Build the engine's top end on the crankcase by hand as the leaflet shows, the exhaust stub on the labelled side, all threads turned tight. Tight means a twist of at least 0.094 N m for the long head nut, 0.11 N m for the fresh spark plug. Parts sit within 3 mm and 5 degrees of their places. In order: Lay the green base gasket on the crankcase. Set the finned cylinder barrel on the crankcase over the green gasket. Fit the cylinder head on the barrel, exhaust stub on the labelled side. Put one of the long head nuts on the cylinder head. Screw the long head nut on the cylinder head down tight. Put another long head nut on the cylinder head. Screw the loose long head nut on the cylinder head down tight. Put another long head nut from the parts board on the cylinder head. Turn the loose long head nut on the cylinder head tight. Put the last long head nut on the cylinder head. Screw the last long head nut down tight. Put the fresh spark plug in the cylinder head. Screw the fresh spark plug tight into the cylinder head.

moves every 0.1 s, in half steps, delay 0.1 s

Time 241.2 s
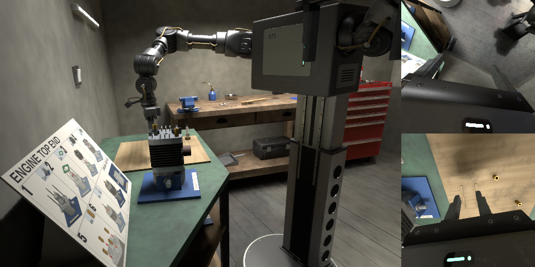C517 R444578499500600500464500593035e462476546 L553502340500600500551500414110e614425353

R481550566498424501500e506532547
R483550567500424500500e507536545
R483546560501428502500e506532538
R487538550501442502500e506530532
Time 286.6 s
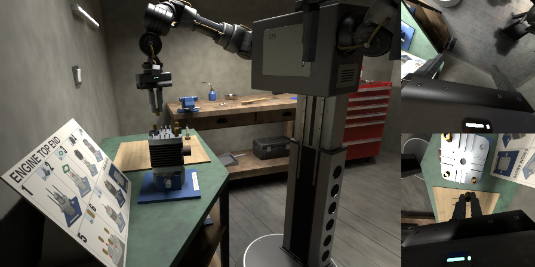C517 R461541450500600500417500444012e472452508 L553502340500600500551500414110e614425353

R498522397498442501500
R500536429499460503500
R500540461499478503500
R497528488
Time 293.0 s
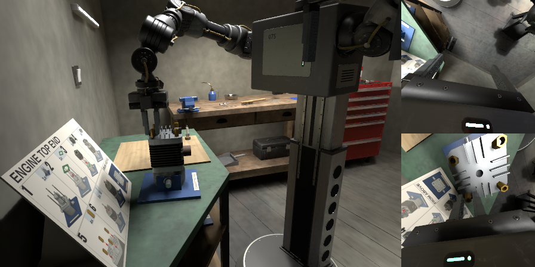C517 R460554427500600500599500510021e481462483 L553502340500600500551500414110e614425353

R500500500500388500500e500500500
R500500500500390500500e498502501
R500500500500390500500e498504501
R500500500500390500500e500502500
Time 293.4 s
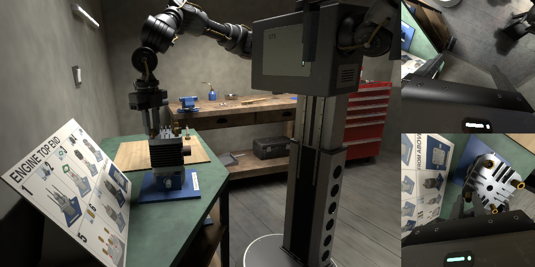C517 R461553427500600500559500581021e482461483 L553502340500600500551500414110e614425353

R501500502500388500500e502498499
R501500502500388500500e500498500
R500500500500390500500e500500500
R500500500500388500500e499502503
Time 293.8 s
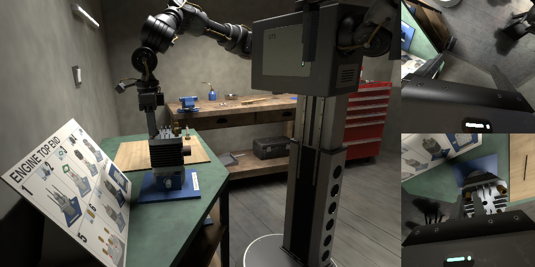C517 R461553428500600500480500598021e482461483 L553502340500600500551500414110e614425353

R500500500500388500500e500502500
R498500501500390500500e500500500
R498500501500388500500e500500500
R501500502500388500500e500500500
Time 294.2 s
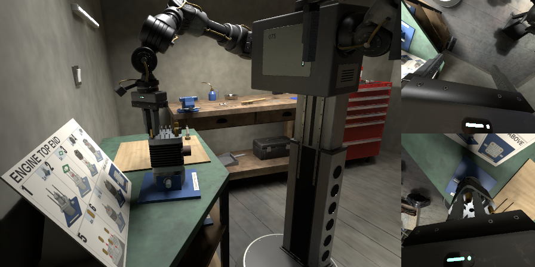C517 R460553427500600500414500551021e482461483 L553502340500600500551500414110e614425353

R503500501500386500500e500500500
R501500502500390500500e500498500
R500500500500390500500e500500500
R501500502500394500500e500500500
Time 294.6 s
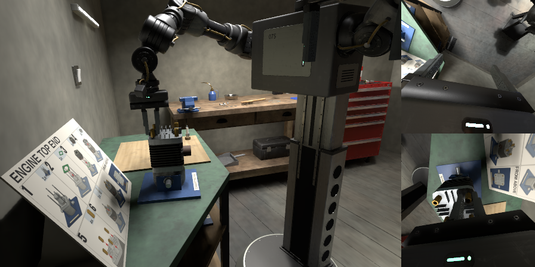C517 R461553427500600500405500469021e482461483 L553502340500600500551500414110e614425353

R501500502500410500500
R499500503500436500500
R498500501499466498500
hold
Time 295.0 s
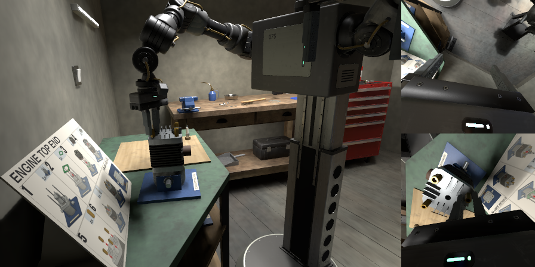C517 R461553428500600500443500418021e483460483 L553502340500600500551500414110e614425353

R500500500500498500500
R502500499500500500479
hold
hold
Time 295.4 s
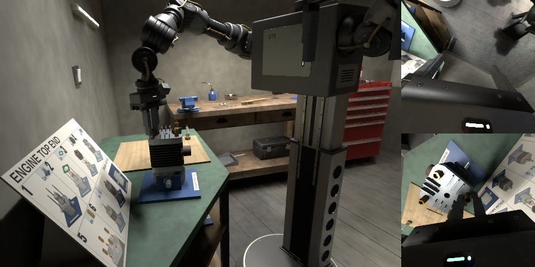C517 R460553427500600500448500415017e483460483 L553502340500600500551500414110e614425353

R500500500
hold
hold
R500500500500546500500
R500500500500592500500
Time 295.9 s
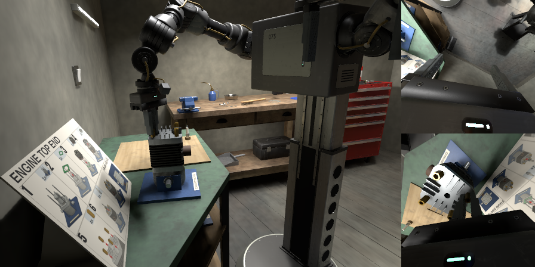C517 R461553428500600500444500417012e483460483 L553502340500600500551500414110e614425353

R500500500500608500500
R500500500500612500500
R500500500500612500500
R500500500500612500500
